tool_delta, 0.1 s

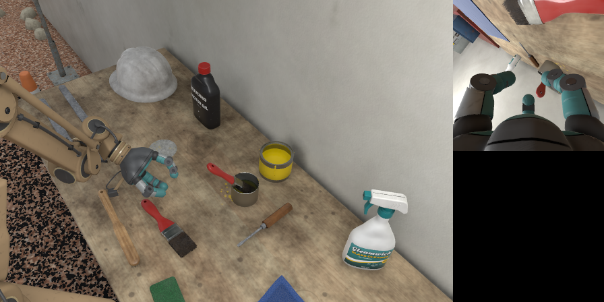R -165 811 677, 80 52 -30, 24 18 95, 47, tips 0 -34 119, 29 17 119, -29 17 119. Camera 941, 0 72 70, 100 0 0

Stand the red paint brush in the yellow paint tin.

R507490493504504472501t500501501i500500500m500500500
